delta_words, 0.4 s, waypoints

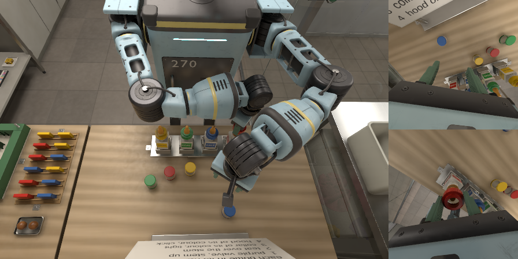R 200 667 382, 0 100 0, -63 0 -78, 47. L 125 607 161, 1 100 0, -84 1 55, 64. Base. Camera 863, 4 88 48, 100 -4 0

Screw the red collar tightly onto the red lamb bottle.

R right 1 down 29 tipaway 0 close 8 L right 0
